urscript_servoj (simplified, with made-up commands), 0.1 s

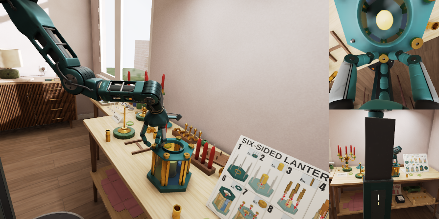R joints 46 32 63 39 -88 101, 470 -302 175, 0 -1 -100, -82 -57 0, 27, tips 0 -23 152, 18 10 151, -19 11 151. Torso joints 832. Base. Camera 110 -814 544, 58 75 -33, 81 -58 9
servoj([0.7979, 0.5605, 1.1058, 0.6804, -1.5305, 1.7590])
rq_move(209)
set_thumb([0.000, -0.023, 0.152])
set_index([0.018, 0.010, 0.151])
set_middle([-0.019, 0.011, 0.151])
set_torso([0.832])
set_base([0.000, 0.000, 0.0000])

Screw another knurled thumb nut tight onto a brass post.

servoj([0.7989, 0.7004, 0.8266, 0.6806, -1.7000, 1.3431])
rq_move(202)
set_index([0.021, 0.012, 0.152])
set_middle([-0.020, 0.011, 0.152])
set_base([0.000, 0.000, -0.0003])
